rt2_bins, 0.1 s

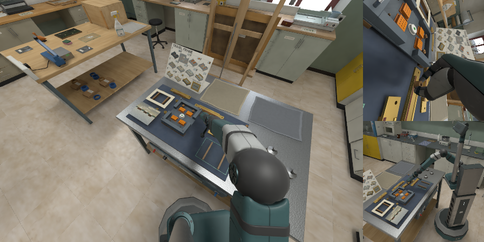R 169 675 85, 40 16 -90, -36 93 1, 5, tips 15 33 124, 16 61 126, 6 45 63. Base. Head 84 56. Camera -53 244 770, 6 56 -83, 99 -10 0

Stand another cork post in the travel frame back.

0 110 129 130 129 127 135 255 128 128 128 128 128 128 128 128 128 128 128 128 128 128
